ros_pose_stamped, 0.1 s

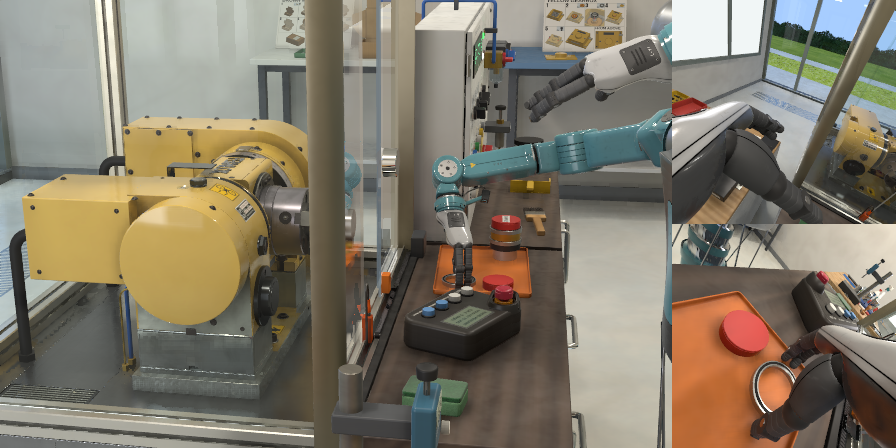R 483 -391 18, 0 0 -100, -9 100 0, 83, tips 15 -2 124, 21 96 125, 4 96 125. L 400 333 519, 44 -67 -60, -82 -57 4, 96, tips 15 12 123, 21 -106 124, 4 -106 125. Base. Camera 628 1638 750, 5 -96 -29, -100 -5 -1
right_pose: {position: {x: 0.4833, y: -0.3909, z: 0.0183}, orientation: {x: 0.045, y: -0.999, z: -0.001, w: 0.001}}
right_gripper: {position: 0.0832}
right_thumb: {thumb_x: 0.0146, thumb_y: -0.0021, thumb_z: 0.1243}
right_index: {index_x: 0.0215, index_y: 0.0959, index_z: 0.1254}
right_middle: {middle_x: 0.0037, middle_y: 0.0961, middle_z: 0.1251}
left_pose: {position: {x: 0.4004, y: 0.3329, z: 0.5192}, orientation: {x: 0.796, y: -0.408, z: 0.389, w: 0.221}}
left_gripper: {position: 0.0960}
left_thumb: {thumb_x: 0.0151, thumb_y: 0.0119, thumb_z: 0.1231}
left_index: {index_x: 0.0212, index_y: -0.1056, index_z: 0.1243}
left_middle: {middle_x: 0.0041, middle_y: -0.1062, middle_z: 0.1253}
base: {forward: 0.0000, left: 0.0000, turn_left: 0.000}

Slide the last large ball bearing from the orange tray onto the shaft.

right_pose: {position: {x: 0.4833, y: -0.3909, z: 0.0183}, orientation: {x: 0.050, y: -0.999, z: -0.001, w: 0.001}}
right_gripper: {position: 0.0798}
right_thumb: {thumb_x: 0.0146, thumb_y: 0.0009, thumb_z: 0.1243}
right_index: {index_x: 0.0215, index_y: 0.0930, index_z: 0.1254}
right_middle: {middle_x: 0.0037, middle_y: 0.0931, middle_z: 0.1250}
left_pose: {position: {x: 0.4007, y: 0.3329, z: 0.5190}, orientation: {x: 0.796, y: -0.408, z: 0.388, w: 0.221}}
base: {forward: 0.0000, left: -0.0001, turn_left: 0.000}
